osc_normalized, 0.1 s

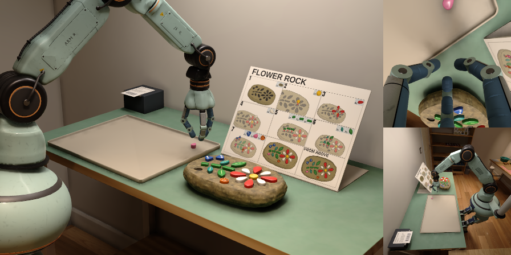R 494 -155 88, -1 0 -100, 40 -92 0, 26, tips 0 -20 147, 18 11 147, -18 11 147. Base. Camera -817 -1281 753, 70 62 -35, 66 -75 0

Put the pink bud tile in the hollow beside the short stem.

[0.071, 0.097, -0.032, -0.005, 0.008, -0.204, 0.64, 0.000, 0.000, 0.000, 0.000, 0.000, 0.000, 0.000, 0.000, 0.000, 0.000, 0.000, 0.000]
